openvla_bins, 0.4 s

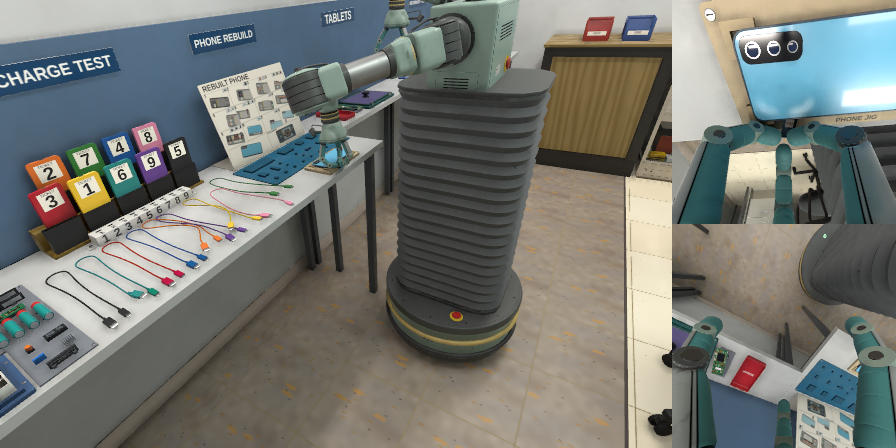R 240 -679 1439, 8 84 54, -54 49 -68, 142, tips 0 -82 147, 71 41 147, -71 41 147. L 11 -193 1213, 18 87 46, 17 -49 86, 9, tips 0 13 133, 11 -6 133, -11 -7 132. Base. Camera 1310, -8 -84 -54

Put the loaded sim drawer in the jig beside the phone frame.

128 128 128 128 128 128 255 128 128 128 128 128 128 128 128 128 129 126 128 142 140 151 17 128 128 128 128 128 128 128 128 128 128 128 128
